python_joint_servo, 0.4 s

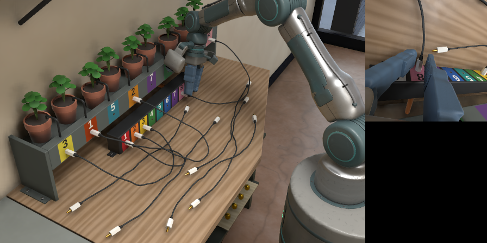R joints 23 43 79 16 66 -28, 623 -184 50, -1 28 -96, 5 96 28, 20. Torso joints 60. Base. Camera -9 1009 886, 39 -71 -58, -87 -49 1
arm.servo_j([0.404, 0.748, 1.383, 0.284, 1.146, -0.496])
arm.gripper.move(0.020)
torso.move(0.060)
base.move(0.000, 0.000, 0.000)

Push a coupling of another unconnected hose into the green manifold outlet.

arm.servo_j([0.432, 0.574, 1.651, 0.389, 0.969, -0.201])
arm.gripper.move(0.024)
